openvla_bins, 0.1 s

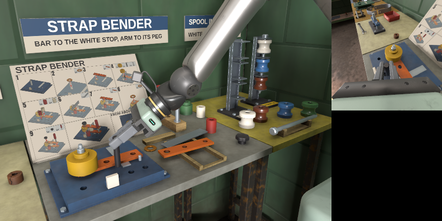R -124 75 649, -77 63 5, -20 -32 92, 14. Camera 404, -2 -94 -33

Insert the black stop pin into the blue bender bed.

127 131 127 128 127 128 24
